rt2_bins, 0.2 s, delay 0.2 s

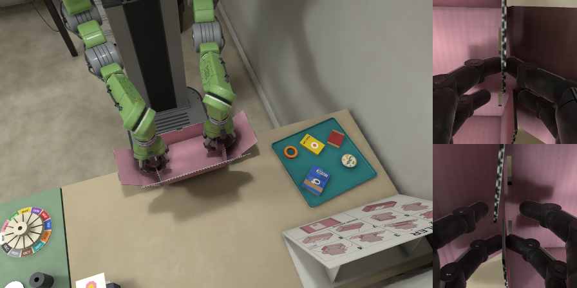R 527 -104 824, 6 0 -100, -3 100 0, 28, tips 18 -22 146, 18 22 146, -18 6 145, -18 -7 145. L 508 121 820, -1 0 -100, -3 100 0, 0, tips 18 6 146, 18 -8 146, -18 -22 147, -18 22 146. Base. Camera 1039 -62 1826, -46 15 -88, 30 95 1

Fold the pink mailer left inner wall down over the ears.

0 128 127 127 128 128 128 199 128 128 128 128 128 128 128 128 128 128 128 128 128 128 127 128 128 128 255 128 128 128 128 128 128 128 128 128 128 128 128 128 128 128
